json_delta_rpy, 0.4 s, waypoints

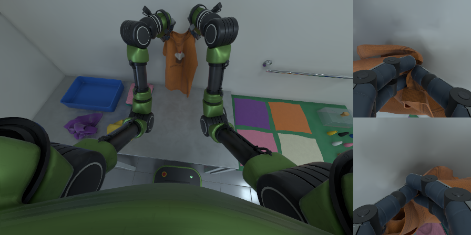R 712 -17 487, 78 13 -61, -40 -65 -65, 0, tips 0 -2 146, 12 2 147, -12 8 147. L 713 95 467, 78 -15 -61, 37 -67 64, 0, tips 0 6 147, 12 -5 148, -12 -6 147. Base. Head 5 62. Camera 99 6 784, 46 4 -88, 9 -100 0

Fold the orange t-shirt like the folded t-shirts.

{"right": {"position": {"x": -0.2, "y": 0.0, "z": 0.0}, "rotation": {"roll": -0.1, "pitch": 0.4, "yaw": 0.1}, "thumb": {"thumb_x": 0.0, "thumb_y": 14.5, "thumb_z": -7.6}, "index": {"index_x": 0.0, "index_y": -11.4, "index_z": -6.2}, "middle": {"middle_x": 0.0, "middle_y": -12.2, "middle_z": -5.4}}, "left": {"position": {"x": -0.1, "y": -0.1, "z": 0.1}, "rotation": {"roll": -0.1, "pitch": 0.4, "yaw": -0.2}, "thumb": {"thumb_x": 0.0, "thumb_y": -16.9, "thumb_z": -8.4}, "index": {"index_x": 0.0, "index_y": 13.2, "index_z": -6.5}, "middle": {"middle_x": 0.0, "middle_y": 11.5, "middle_z": -5.3}}, "base": {"forward": -0.3, "left": -0.2, "turn_left": 0.0}}
